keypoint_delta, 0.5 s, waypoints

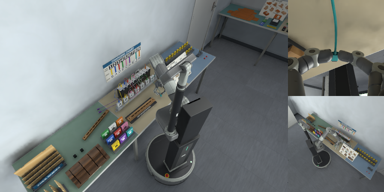R 185 1391 1200, 11 94 -32, 99 -6 15, 8, tips 0 -18 158, 30 113 166, 0 13 160, -30 111 168. Base. Camera 1442, 0 76 65, 100 0 0

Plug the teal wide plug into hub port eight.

R507356463471512579452517587t500510494i500490506m500484491r500487507 B500500500
